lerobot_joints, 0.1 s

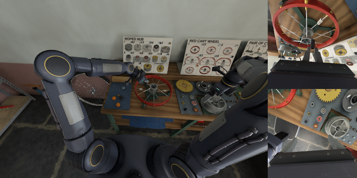R joints -37 20 -76 92 3 70 -67, 389 -423 216, 0 0 -100, 50 -86 0, 110. L joints -6 36 20 98 -6 23 142, 532 -45 172, 33 -58 -74, 86 51 -1, 15. Torso joints 480. Base. Head 5 52. Camera 48 6 679, 61 5 -79, 9 -100 0
{"right_j1.pos": -36.6, "right_j2.pos": 19.6, "right_j3.pos": -75.5, "right_j4.pos": 92.4, "right_j5.pos": 3.2, "right_j6.pos": 70.4, "right_j7.pos": -67.1, "right_grip.pos": 100, "left_j1.pos": -6.2, "left_j2.pos": 36.0, "left_j3.pos": 19.9, "left_j4.pos": 97.6, "left_j5.pos": -6.3, "left_j6.pos": 23.2, "left_j7.pos": 142.0, "left_grip.pos": 13, "t1.pos": 479.9, "forward.pos": 0.0, "left.pos": 0.0, "turn_left.pos": 0.0, "pan.pos": 5.0, "tilt.pos": 51.9}

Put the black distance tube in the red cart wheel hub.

{"right_j1.pos": -36.7, "right_j2.pos": 19.6, "right_j3.pos": -75.6, "right_j4.pos": 92.2, "right_j5.pos": 3.2, "right_j6.pos": 70.6, "right_j7.pos": -67.0, "right_grip.pos": 100, "left_j1.pos": -15.3, "left_j2.pos": 40.0, "left_j3.pos": 15.0, "left_j4.pos": 93.9, "left_j5.pos": -7.0, "left_j6.pos": 21.4, "left_j7.pos": 147.4, "left_grip.pos": 0, "t1.pos": 479.1, "forward.pos": 0.0, "left.pos": -0.2, "turn_left.pos": 0.0, "pan.pos": 5.0, "tilt.pos": 51.9}
